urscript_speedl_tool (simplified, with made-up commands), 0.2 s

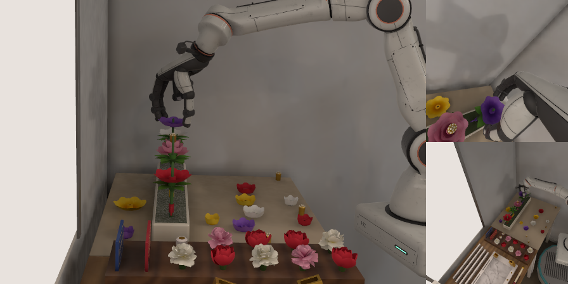R -94 326 1575, 0 100 1, -73 0 69, 78, tips 22 14 177, 34 113 178, 9 115 178, -14 58 86, -31 57 78. Base. Camera 553, 1 24 97, 100 -5 0

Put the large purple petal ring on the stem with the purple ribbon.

speedl(in_tool([0.001, 0.002, 0.065, 0.00, 0.00, 0.00]), a=5)
rq_move(137)
set_thumb([0.000, 0.000, 0.000])
set_index([0.000, 0.000, 0.000])
set_middle([0.000, 0.000, 0.000])
set_ring([0.000, 0.000, 0.000])
set_little([0.000, 0.000, 0.000])
set_base([0.000, 0.000, 0.00])
